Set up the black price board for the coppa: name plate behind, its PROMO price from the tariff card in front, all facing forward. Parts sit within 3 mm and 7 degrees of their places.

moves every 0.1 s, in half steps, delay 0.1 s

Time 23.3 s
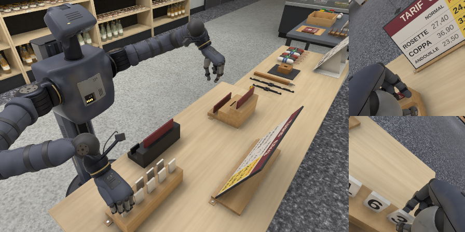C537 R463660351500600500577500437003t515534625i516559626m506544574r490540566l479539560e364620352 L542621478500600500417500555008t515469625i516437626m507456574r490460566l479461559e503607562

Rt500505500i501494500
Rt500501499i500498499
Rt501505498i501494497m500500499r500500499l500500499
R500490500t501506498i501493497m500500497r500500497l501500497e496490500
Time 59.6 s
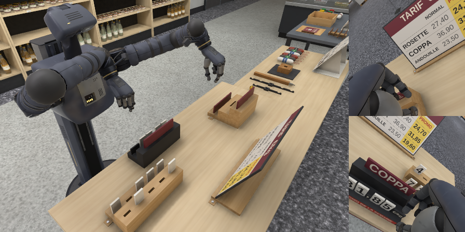C537 R452638447499600502577502436007t515531624i515563626m506544575r490540566l479539559e416577385 L542621478500600500417500555008t515469625i516437626m507456574r490460566l479461559e503607562

hold
hold
hold
hold
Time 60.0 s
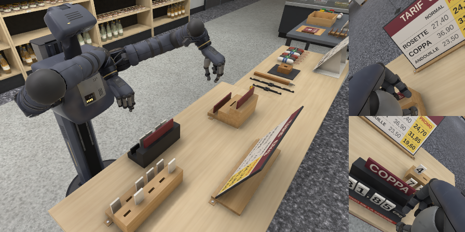C537 R452638447499600502577502436007t515531624i515563626m506544575r490540566l479539559e416577385 L542621478500600500417500555008t515469625i516437626m507456574r490460566l479461559e503607562

hold
hold
hold
hold
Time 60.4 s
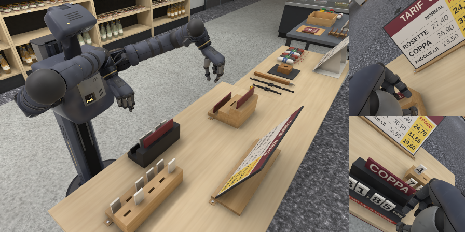C537 R452638447499600502577502436007t515531624i515563626m506544575r490540566l479539559e416577385 L542621478500600500417500555008t515469625i516437626m507456574r490460566l479461559e503607562

done
